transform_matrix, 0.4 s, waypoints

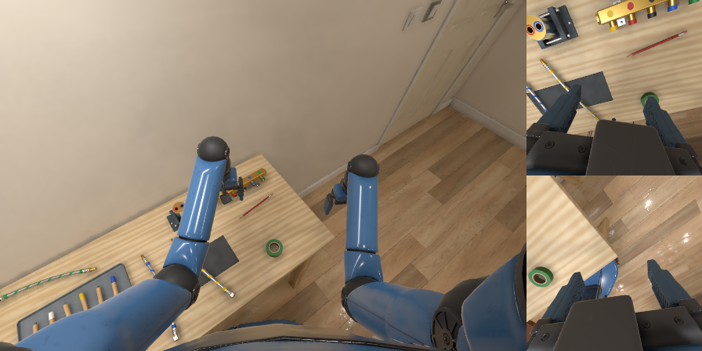R 475 -321 161, 0 0 -100, 0 -100 0, 94. L 529 65 221, 0 0 -100, 0 -100 0, 94. Base. Head -7 55. Camera 104 -9 926, 57 -7 -82, -12 -99 0
right matrix: 1.000 0.000 -0.001 0.475 0.000 -1.000 0.000 -0.321 -0.001 0.000 -1.000 0.161; gripper: 0.094
left matrix: 1.000 0.000 -0.002 0.529 0.000 -1.000 0.000 0.065 -0.002 0.000 -1.000 0.221; gripper: 0.094
base: 0.000 0.000 0.000
head: -0.120 0.955

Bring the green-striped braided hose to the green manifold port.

right matrix: 1.000 0.000 0.000 0.474 0.000 -1.000 0.000 -0.321 0.000 0.000 -1.000 0.161
left matrix: 1.000 0.000 0.000 0.528 0.000 -1.000 0.000 0.065 0.000 0.000 -1.000 0.221
base: 0.041 -0.042 -0.150
